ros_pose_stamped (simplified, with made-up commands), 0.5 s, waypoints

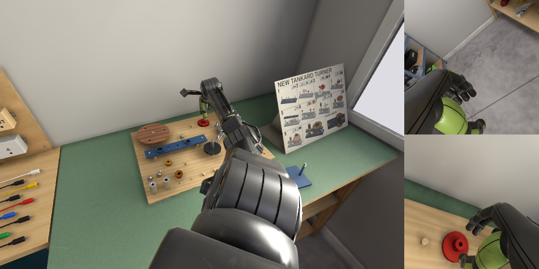R 310 -820 60, -1 -1 -100, 43 -90 1, 39, tips 14 20 125, 24 74 125, 7 74 125, -10 40 66, -21 39 60. L 222 532 285, 1 1 -100, -71 -71 -1, 41, tips 15 -19 124, 21 -75 125, 4 -75 125, -13 -75 121, -28 -76 109. Base. Head -70 40. Camera 49 -81 594, 26 -72 -64, -94 -34 0
right_pose: {position: {x: 0.3098, y: -0.8204, z: 0.0600}, orientation: {x: 0.976, y: 0.220, z: -0.006, w: 0.004}}
right_gripper: {position: 0.0394}
right_thumb: {thumb_x: 0.0144, thumb_y: 0.0195, thumb_z: 0.1245}
right_index: {index_x: 0.0237, index_y: 0.0742, index_z: 0.1251}
right_middle: {middle_x: 0.0065, middle_y: 0.0736, middle_z: 0.1252}
right_ring: {ring_x: -0.0098, ring_y: 0.0404, ring_z: 0.0658}
right_little: {little_x: -0.0210, little_y: 0.0387, little_z: 0.0595}
left_pose: {position: {x: 0.2221, y: 0.5316, z: 0.2847}, orientation: {x: -0.924, y: 0.383, z: -0.001, w: 0.004}}
left_gripper: {position: 0.0405}
left_thumb: {thumb_x: 0.0152, thumb_y: -0.0191, thumb_z: 0.1241}
left_index: {index_x: 0.0208, index_y: -0.0746, index_z: 0.1252}
left_middle: {middle_x: 0.0039, middle_y: -0.0747, middle_z: 0.1247}
left_ring: {ring_x: -0.0127, ring_y: -0.0748, ring_z: 0.1214}
left_little: {little_x: -0.0280, little_y: -0.0765, little_z: 0.1090}
base: {forward: 0.0000, left: 0.0000, turn_left: 0.000}
head: {pan: -1.220, tilt: 0.698}

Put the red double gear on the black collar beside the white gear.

right_pose: {position: {x: 0.3125, y: -0.8177, z: 0.0368}, orientation: {x: 0.976, y: 0.220, z: -0.001, w: 0.003}}
right_gripper: {position: 0.0344}
right_thumb: {thumb_x: 0.0152, thumb_y: 0.0241, thumb_z: 0.1241}
right_index: {index_x: 0.0236, index_y: 0.0714, index_z: 0.1251}
right_middle: {middle_x: 0.0065, middle_y: 0.0708, middle_z: 0.1253}
right_ring: {ring_x: -0.0099, ring_y: 0.0404, ring_z: 0.0659}
right_little: {little_x: -0.0206, little_y: 0.0387, little_z: 0.0594}
left_pose: {position: {x: 0.2223, y: 0.5316, z: 0.2847}, orientation: {x: -0.924, y: 0.383, z: -0.002, w: 0.004}}
left_gripper: {position: 0.0404}
left_thumb: {thumb_x: 0.0152, thumb_y: -0.0192, thumb_z: 0.1241}
left_index: {index_x: 0.0211, index_y: -0.0748, index_z: 0.1250}
left_ring: {ring_x: -0.0125, ring_y: -0.0746, ring_z: 0.1211}
left_little: {little_x: -0.0279, little_y: -0.0765, little_z: 0.1090}
base: {forward: -0.0001, left: -0.0001, turn_left: 0.000}
